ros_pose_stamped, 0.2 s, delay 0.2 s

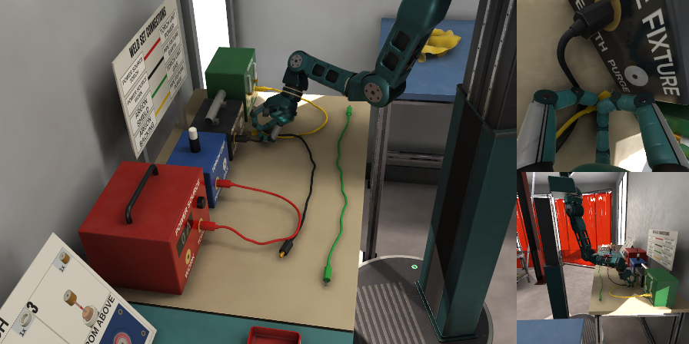R 457 -253 15, 63 -19 -75, 10 -94 33, 7, tips 0 -18 137, 0 0 132, -14 8 137. Base. Camera 543 1099 943, -5 -78 -62, -99 10 -5
pose: {position: {x: 0.4568, y: -0.2532, z: 0.0150}, orientation: {x: 0.930, y: 0.102, z: 0.324, w: 0.140}}
gripper: {position: 0.0066}
thumb: {thumb_x: 0.0000, thumb_y: -0.0181, thumb_z: 0.1373}
index: {index_x: 0.0000, index_y: 0.0000, index_z: 0.1316}
middle: {middle_x: -0.0144, middle_y: 0.0083, middle_z: 0.1371}
base: {forward: 0.0000, left: 0.0000, turn_left: 0.000}

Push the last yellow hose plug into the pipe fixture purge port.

pose: {position: {x: 0.4555, y: -0.2529, z: 0.0311}, orientation: {x: 0.930, y: 0.104, z: 0.324, w: 0.141}}
gripper: {position: 0.0000}
thumb: {thumb_x: 0.0000, thumb_y: -0.0111, thumb_z: 0.1329}
index: {index_x: -0.0009, index_y: -0.0005, index_z: 0.1314}
middle: {middle_x: -0.0062, middle_y: 0.0035, middle_z: 0.1317}
